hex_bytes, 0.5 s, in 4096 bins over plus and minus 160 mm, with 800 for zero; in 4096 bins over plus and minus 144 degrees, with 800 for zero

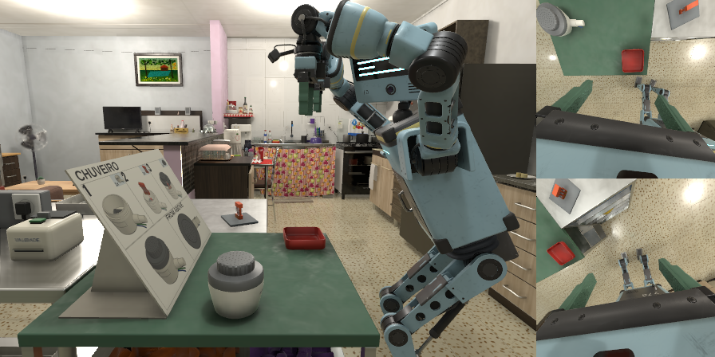R 189 -55 1222, 0 100 0, 23 0 97, 110. L 97 -32 812, 0 100 0, 23 0 97, 110. Base. Camera 341, 0 18 98, 100 0 0

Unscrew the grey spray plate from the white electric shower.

800800800800800800000800800800800800800000832929810
